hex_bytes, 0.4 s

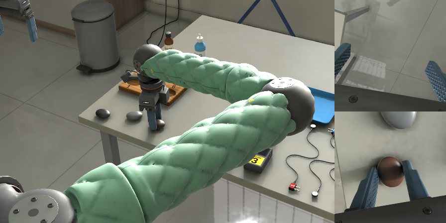R -102 997 1296, 0 100 0, 28 0 96, 36. L -487 753 1428, 0 100 0, -90 0 44, 110. Camera 1015, -4 60 80, 100 7 0

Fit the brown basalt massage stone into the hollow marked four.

7FD7FC7F3800800800FFF800800800800800800000
